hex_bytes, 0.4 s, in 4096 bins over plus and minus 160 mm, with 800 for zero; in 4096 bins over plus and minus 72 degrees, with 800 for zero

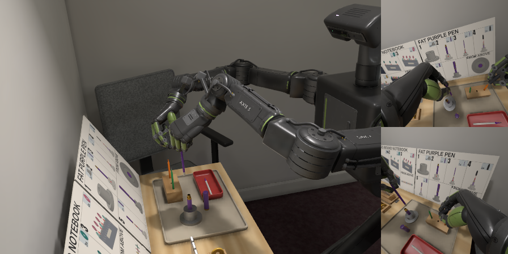R -108 548 1123, 21 80 -57, -94 0 -34, 2, tips 15 40 123, 24 56 125, 6 56 125, -10 43 56, -22 42 51. L -62 491 971, -15 93 32, 91 0 42, 0, tips 15 -37 124, 16 -54 126, 7 -44 66, -10 -42 59, -21 -41 54. Base. Camera 723, -3 41 91, 100 7 0

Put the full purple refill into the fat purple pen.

AB689FA6589D7D772AFFF80080080080080080080080080080080080080080080061D7ED8B780B8047F8FFF800800800800800800800800800800800800800800800800800800
